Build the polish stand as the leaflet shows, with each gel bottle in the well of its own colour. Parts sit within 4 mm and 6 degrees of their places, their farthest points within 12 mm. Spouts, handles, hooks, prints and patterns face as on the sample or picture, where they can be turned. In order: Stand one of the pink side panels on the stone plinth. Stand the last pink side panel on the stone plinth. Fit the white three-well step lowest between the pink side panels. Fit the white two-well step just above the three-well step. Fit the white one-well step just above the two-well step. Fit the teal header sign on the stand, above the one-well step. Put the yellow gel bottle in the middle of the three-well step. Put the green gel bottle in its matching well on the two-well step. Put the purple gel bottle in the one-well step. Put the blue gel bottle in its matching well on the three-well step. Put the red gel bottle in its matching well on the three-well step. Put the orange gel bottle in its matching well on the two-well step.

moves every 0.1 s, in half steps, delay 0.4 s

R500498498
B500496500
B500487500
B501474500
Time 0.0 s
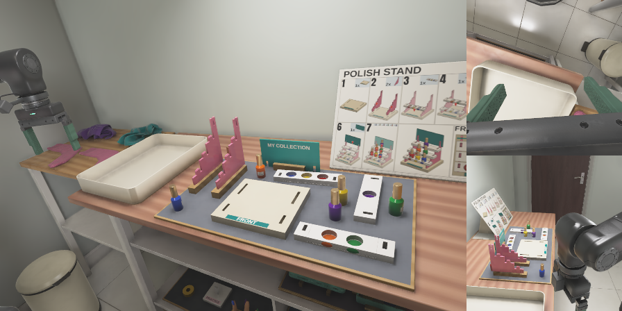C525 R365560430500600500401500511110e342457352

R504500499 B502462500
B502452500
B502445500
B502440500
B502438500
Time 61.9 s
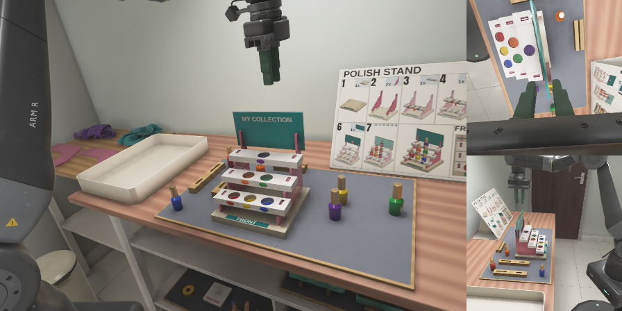C525 R518533410500600500560500580022e443468355

R562566461498526500500
R551576467498522500500
R535586478500516498500
R519592485500510498500
R507596493
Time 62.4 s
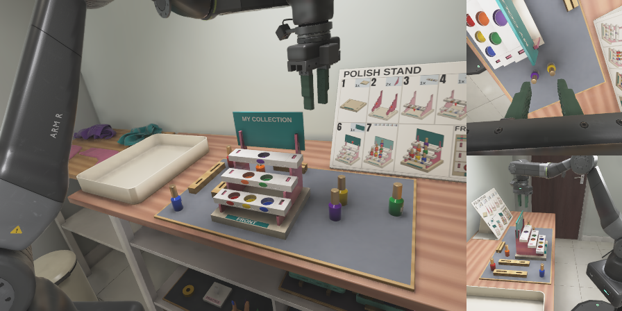C525 R539548398500600500581500559036e457475356

R500594498
R498576498
R498552498
R498524498
R498504500
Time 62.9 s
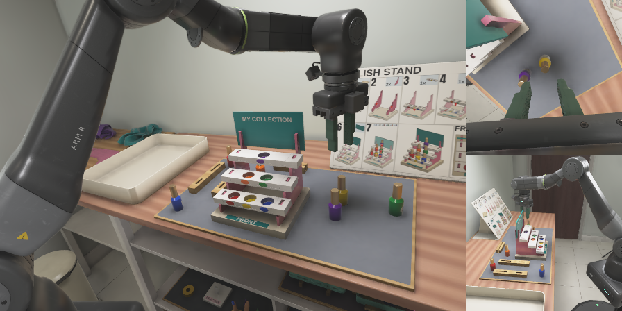C525 R548573392500600500588500548036e468484358

hold
hold
R498518498
R498538498
R498544500
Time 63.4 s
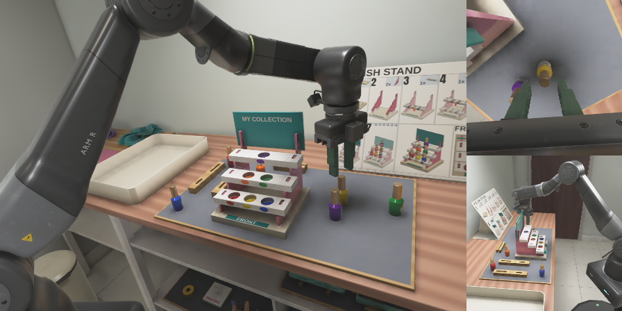C525 R548586392500600500588500548036e471487360

R498538500
R498522498
R498506498
hold
R496498499502500500464
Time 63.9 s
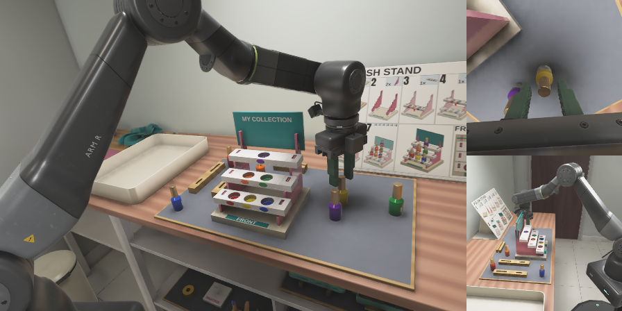C525 R548593392500600500588500548036e473490361

hold
hold
hold
hold
hold
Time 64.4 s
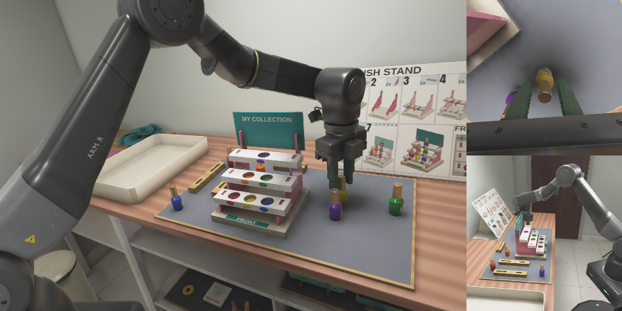C525 R548596392500600500588500548036e474491362

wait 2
R498474498
R498446498
R495418495500494500500
R488406490500486500500
R471412480500466500500
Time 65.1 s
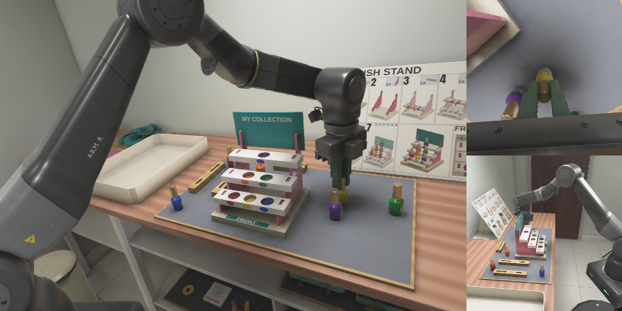C525 R548595392500600500588500548016e474491362

R457428471500444500500
R447450468500434500500
R445468469498432500500
R446480475498430500500
R445486479500430500500
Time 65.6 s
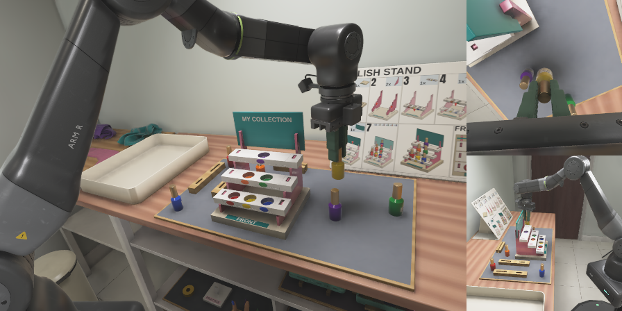C525 R544574389500600501577500564016e466481357

R445488481500430500500
R444488485500430500500
R443488491500430500500
R442488495500430500500
R441488499500430500500
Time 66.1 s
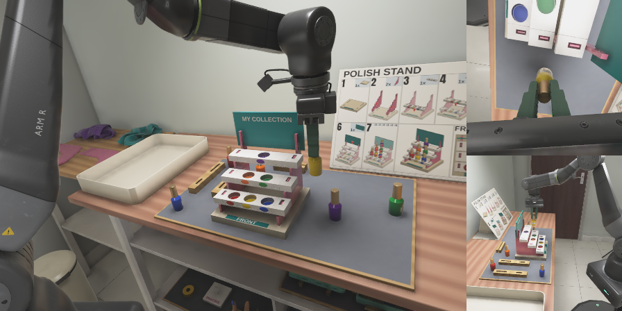C525 R530567382500600500521500598016e453470349

R443488501500430502500
R442488505500430500500
R441492511500430500500
R440498515500430500500
R444510518500430500500
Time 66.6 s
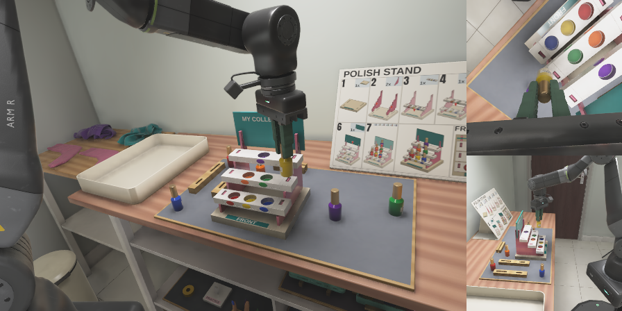C525 R514564381500600501455500589016e442463344

R448536518500438500500
R456558518500450500500
R473560511500470500500
R489548504500488500500
R496528499
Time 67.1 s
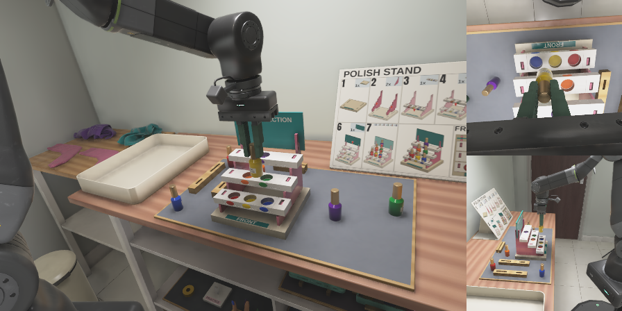C525 R499565385500600500410500543016e432459342

hold
hold
hold
R499504496500496500500
R499512494500494500500
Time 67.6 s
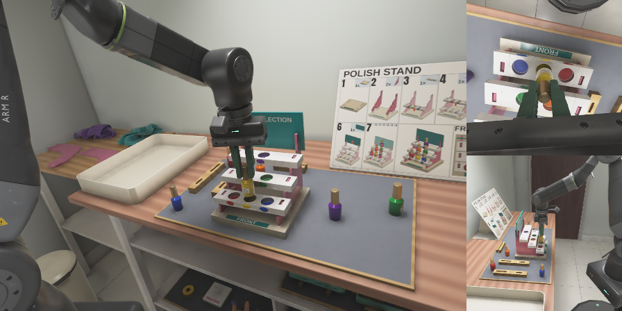C525 R494577387500600500403500524016e434461346

R499518496500496500500
R498518498
R498516500
R498514500
hold
hold
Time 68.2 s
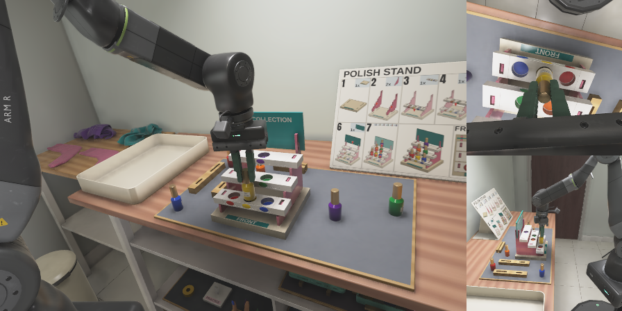C525 R494580386500600500402500521016e435462347

hold
R498498500500500500511
hold
hold
hold
hold
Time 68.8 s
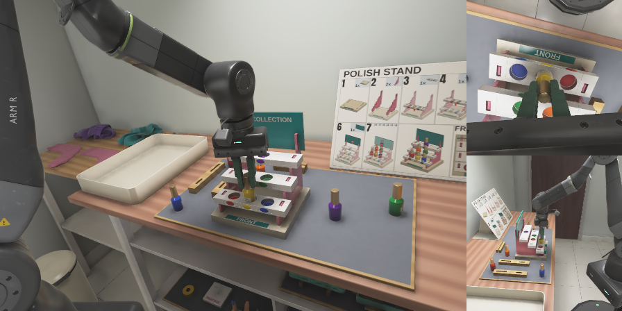C525 R494583386500600500402500521016e436463349

hold
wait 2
R498474498
R498446498
R498418498
R504402499500498500500
